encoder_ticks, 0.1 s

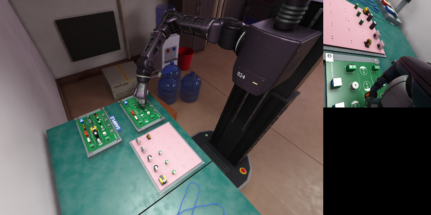R joints 88 78 -118 104 103 -27 -32, 433 -301 58, 0 0 -100, 72 70 0, 3, tips 13 27 104, 14 48 105, 6 37 53, -8 35 48, -18 34 44. Torso joints 631. Base. Camera 682 225 640, -39 -57 -73, -83 56 1
3054,2939,707,3236,3217,1739,1686,3,13,27,104,14,48,105,6,37,53,-8,35,48,-18,34,44,631,0,0,2048

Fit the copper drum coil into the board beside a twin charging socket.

3010,2976,761,3136,3399,1678,1451,0,14,37,101,16,37,101,6,37,53,-8,35,48,-18,34,44,631,0,0,2048
